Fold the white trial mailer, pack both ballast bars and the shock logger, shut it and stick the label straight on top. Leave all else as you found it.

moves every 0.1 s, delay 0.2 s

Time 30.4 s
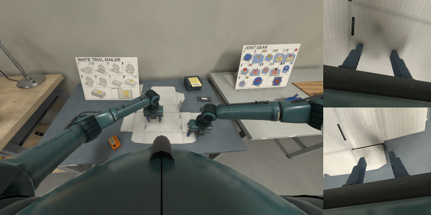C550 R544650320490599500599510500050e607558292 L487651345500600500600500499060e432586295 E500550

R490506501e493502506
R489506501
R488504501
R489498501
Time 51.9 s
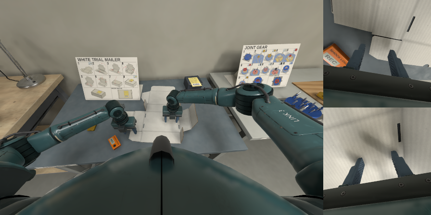C550 R514651346500600501600500497060e569562309 L455645321510599500599490497050e392584273 E500550

L504521500
L503514501
L506507501
L510506501500500499500
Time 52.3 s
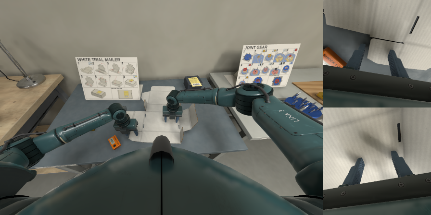C550 R514651346500600501600500497060e569562309 L456651320510599499599490496050e394586273 E500550

L512505500
L512504500
L510498500
L508491500
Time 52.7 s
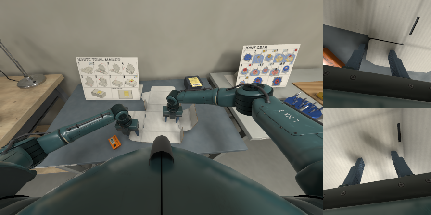C550 R515651347500600501600500497060e569562309 L458652321508600500600492496051e395587274 E500550

L511481500
R500501501 L499505502500500500500
hold
hold
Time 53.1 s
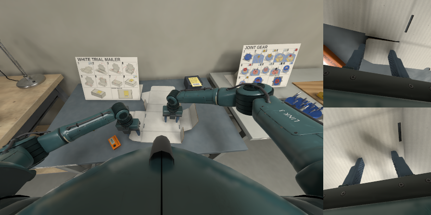C550 R515651346500600501600500497060e569562309 L459648320509600499600491496052e396586274 E500550

hold
hold
R500507500 L499502500500499499500
R500512500 L500504499501499498500
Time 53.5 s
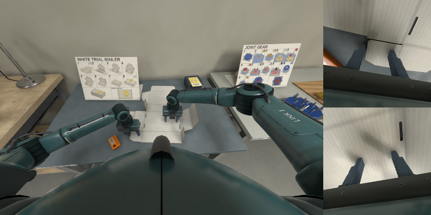C550 R515650346500600500600500497060e569561309 L458651320508600499600492496050e396587273 E500550

R500513500 L502505498500499498500
L506505498
L507506498
L508504498
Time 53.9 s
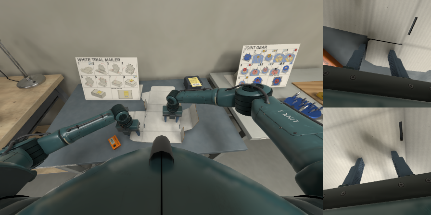C550 R514651347500600501600500497060e569562309 L458651321510600501599490497051e396588273 E500550

L509498498
L508491499
L510481499
L515474499
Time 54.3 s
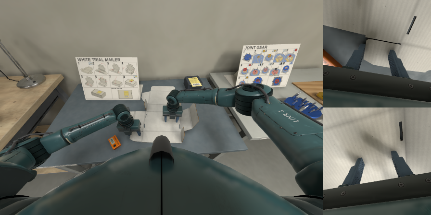C550 R515651347500600500600500497060e569562309 L460651320509600500600492497051e396588274 E500550

L525470499
L535471499
L546480498
L551494498
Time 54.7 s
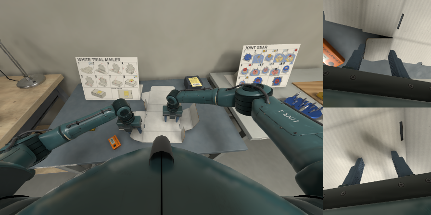C550 R515651347500600501600500497060e569562309 L463641320508600500600492498052e398586277 E500550

L550511498
L542525498499501498490
L524536498
L508542499e508510494
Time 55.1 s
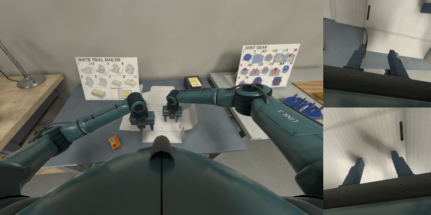C550 R514651347500600501600500497060e568562309 L482634320510600501600490498049e410589285 E500550

L501533501
L497525501
L497515501
L496507502500500500510
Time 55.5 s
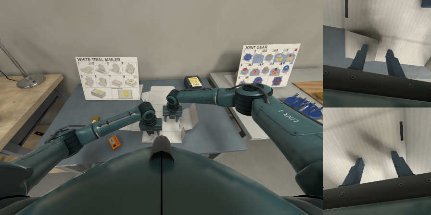C550 R514651347500600501600500497060e569562309 L489648319510599500599490497040e416593284 E500550

L488491502
L479472503
L475458503
L471458503
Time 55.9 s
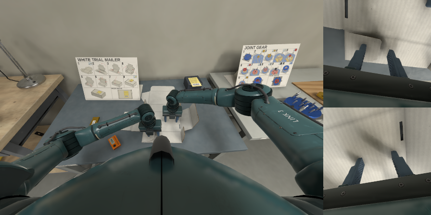C550 R514651347500600501600500497060e569562309 L485646319510599500599490497050e412591283 E500550

L463469505
L455480508
L451493511
L451502515
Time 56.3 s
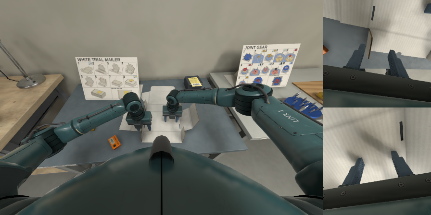C550 R514651347500600501600500497060e569562309 L474632320511599501599489497050e403586282 E500550

L456512523
L463518530
L469523535
L472524539
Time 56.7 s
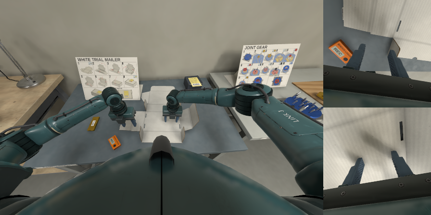C550 R514651347500600501600500497060e569562309 L452633327511599500599489497050e391580276 E500550

L474526540e510499512
L477524537
L486516524
L495507510
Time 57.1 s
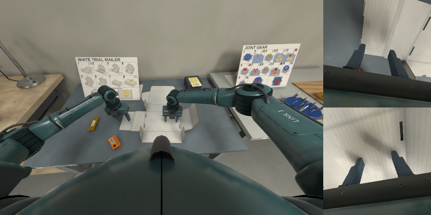C550 R514651347500600501600500497060e569562309 L441641341510599500599490497050e394580279 E500550

hold
hold
hold
hold
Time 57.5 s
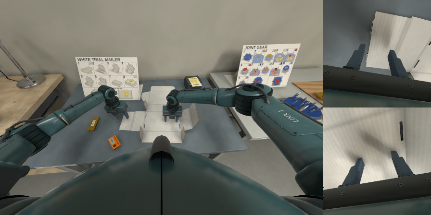C550 R514651347500600501600500497060e569562309 L438645347510599500599490497050e396580282 E500550

hold
L501502501
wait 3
L500512500499499499500
L500521499
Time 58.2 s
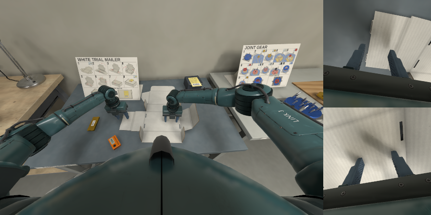C550 R514651347500600501600500497060e569562309 L438645346510599500599490497050e396580281 E500550

L501521499
L503514501
L507507501
L510506501
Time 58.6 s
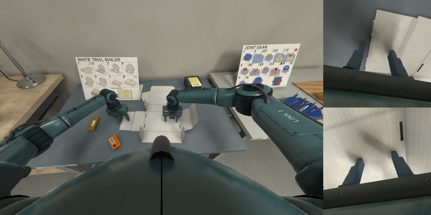C550 R514651347500600501600500497060e569562309 L438651346511599500599489498050e398582281 E500550

L512506501
L513504501
L511498500
L508491500
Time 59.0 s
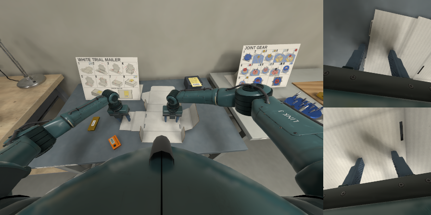C550 R515651347500600501600500497060e569562309 L440652346509600500600491499051e399583282 E500550

L510484500
L513480500
L518478500
L523477500
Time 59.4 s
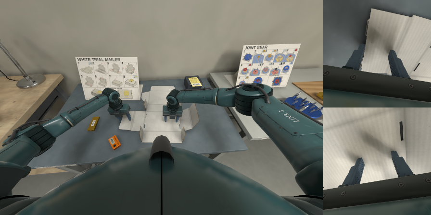C550 R515651347500600501600500497060e569562309 L441648346509600500600491498052e399582282 E500550

L530480500499500497500
L529484500
L507491500
L479500501
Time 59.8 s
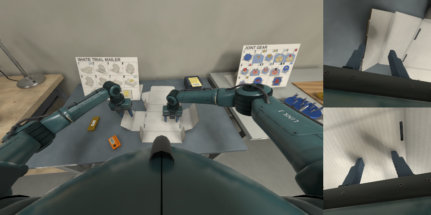C550 R515651347500600501600500497060e569562309 L447638346509600500600491499051e399580285 E500550

L465517502e483497488
L469533502
L483538502
L497532501
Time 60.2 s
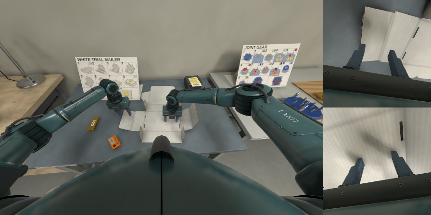C550 R514651347500600501600500497060e569562309 L442637346511599500599489499050e396579283 E500550

L511513501
L519495501
L522483502500500497500
L523482501500500495479
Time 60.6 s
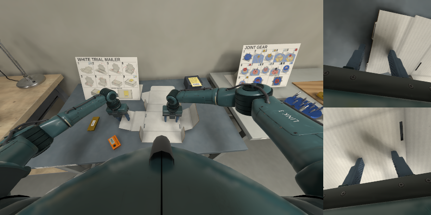C550 R514650347500600501600500497060e569562309 L440649345511599499599489498050e398582281 E500550

L525487501500501498500
L522495500500501503462
L515501501500500506500
L508504501500500506469
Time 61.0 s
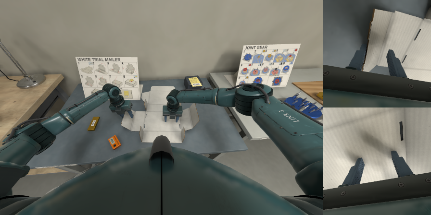C550 R515651347500600501600500497060e569562309 L448642346513599500599487499040e399581284 E500550

L503507501499500506500
L499509501499500506500
L500508501499500504500
L501504500
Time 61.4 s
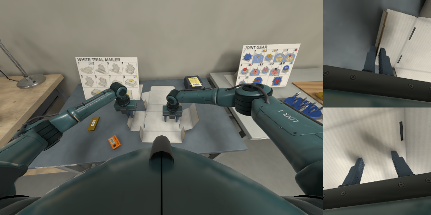C550 R514651347500600501600500497060e569562309 L451641346504600500600496498004e403581287 E500550

L506491500499500504500
L514475500499500507500
L527466500499500508500
L538467499499501507500
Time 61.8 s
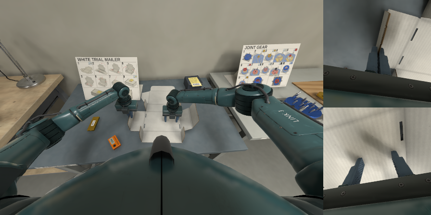C550 R514650347500600501600500497060e569562309 L452640346498600500600502499002e405581288 E500550

L548477499499501506500e536490523
L551490499499500504500
L543502499499500501500
L528511499499501499528
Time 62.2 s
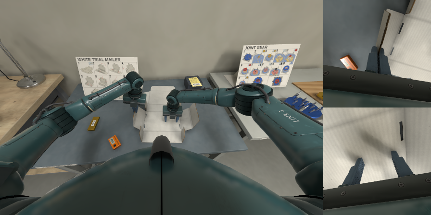C550 R515651347500600501600500497060e569562309 L463625346481598501598519499002e416576298 E500550

L509514500499501497500
L494511500499500496540
L479495502500500493535
R501510499500500500495 L470485502500500492536
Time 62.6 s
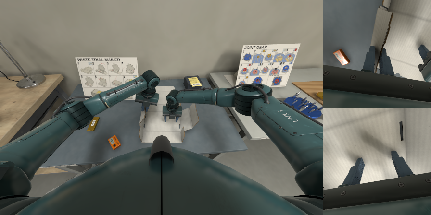C550 R514651347500600501600500497060e568562309 L474625345477597500597523498015e426575301 E500550

R504493500 L481479502500500492500e472491495
R508473501 L504478501500500492500e488485503
R513456508500500500500 L528488500500500492500e506491507
R517454512500499500500 L540503499500500491520e519502506
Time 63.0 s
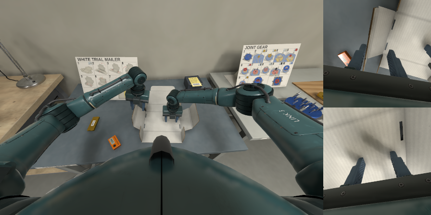C550 R515650346500600500600500497055e570561309 L466620345487599500599513498051e415574298 E500550

R520460518 L537523498499500493500
R522465525 L527535498499500496500
R518480535500500497500 L516544496500500499500
R513494544502500495500 L510546496
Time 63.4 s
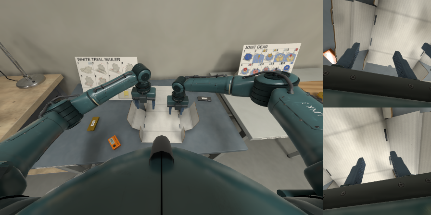C550 R522630352500600501600500498055e579549309 L480622344499600499600501498080e422575299 E500550

R507508544502500495500e463507507 L506548497500500501500
R505514538502500496500 L506544497500500502500
R503512523 L504528498
R501506508
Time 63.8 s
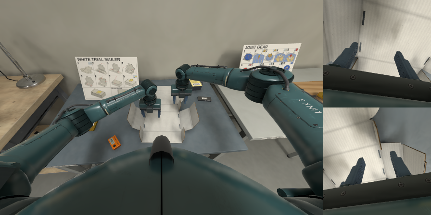C550 R527627367505600502600496498055e570550311 L484639343499600499600501498080e426581297 E500550

R500501501501500499500
L500500499
hold
hold
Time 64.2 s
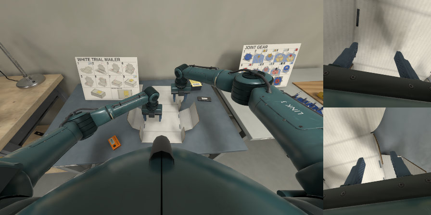C550 R528630373507600503600493498055e563553311 L485646343497600499600503498080e428583296 E500550

hold
hold
L500499499
hold
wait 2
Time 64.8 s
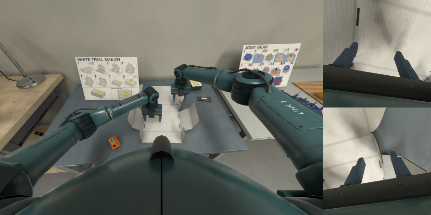C550 R528630373507600503600493498055e563553311 L485646342497600499600503498080e428583296 E500550

R500519502500500499491 L500509500
R500536503500500498473 L500518500
R501542502500499498500 L501523500
R502534502500500498500 L501520500
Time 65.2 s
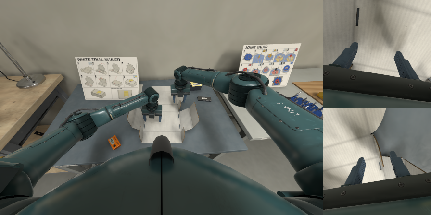C550 R528638374508600503600492498044e558558311 L485649342497600499600503498080e429585295 E500550

R501520500 L500514499
R500509501500500499500
hold
R500501502500500500472 L499513499500499503500
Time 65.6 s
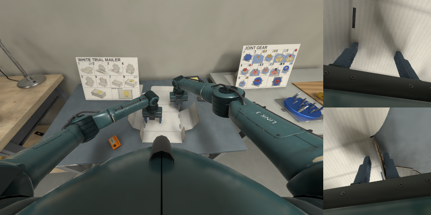C550 R529647374510599503599490498028e551565309 L486652343500600500600500498079e429586295 E500550

hold
hold
hold
hold
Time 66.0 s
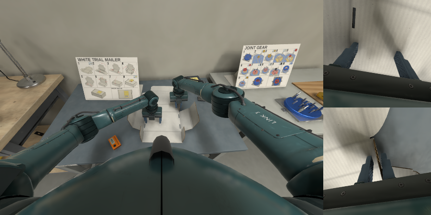C550 R529647374511599503599490498014e550564309 L486652343500600500600500498079e429586295 E500550

hold
R500501501501500500500
R500500501506500500500
R500498500511500500500e537485505
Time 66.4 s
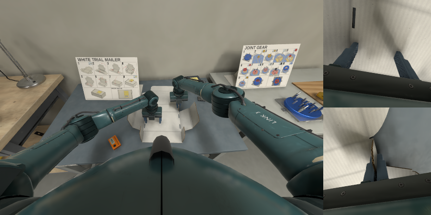C550 R529647374511599504599489498002e550564309 L486652343500600500600500498079e429586295 E500550

R500498499515500500500
R500497499517500500500
R500497498518500500500
R500497498517500501500
